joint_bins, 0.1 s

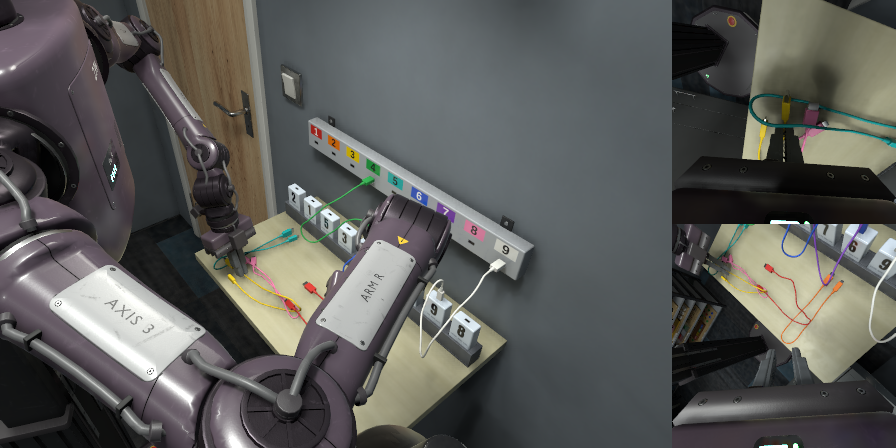R joints 72 49 -86 102 -72 9 74, 419 -120 194, -18 38 -91, 90 -32 -31, 22. L joints 25 72 -84 117 -27 -30 53, 267 227 15, 14 -20 -97, 82 57 0, 2. Torso joints 946. Base. Camera 280 -587 796, 20 75 -63, 97 -26 0

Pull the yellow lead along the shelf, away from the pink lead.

128 128 128 128 128 128 128 51 128 128 128 128 128 128 128 0 128 128 128 128
